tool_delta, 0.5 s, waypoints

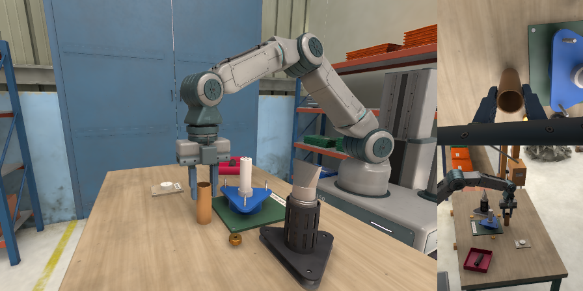R -34 197 433, 0 100 0, 93 0 37, 35. Camera 270, 0 20 98, 100 0 0

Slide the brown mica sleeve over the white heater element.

R500500470500500501496
